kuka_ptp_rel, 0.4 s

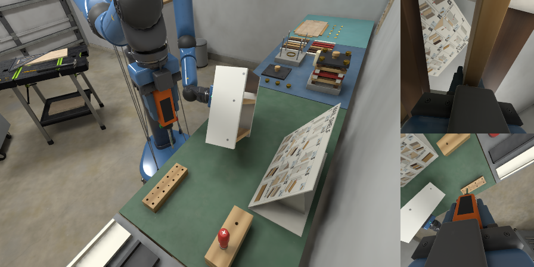R joints -5 66 47 0 -114 0, 732 -162 1251, -1 0 -100, 8 -100 0, 46. L joints -26 2 75 -102 -63 -128, 578 189 1043, 82 57 8, -38 42 82, 22. Torso joints 832. Base. Camera 1136 -266 1557, -64 31 -70, 49 87 -7

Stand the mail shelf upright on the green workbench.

R: PTP_REL {A1 4.25, A2 -0.08, A3 -0.45, A4 0.01, A5 1.44, A6 -0.04}
R: GRIP(36.7)
L: PTP_REL {A1 1.26, A2 -1.95, A3 -1.58, A4 -1.13, A5 6.32, A6 -19.27}
L: GRIP(0.0)
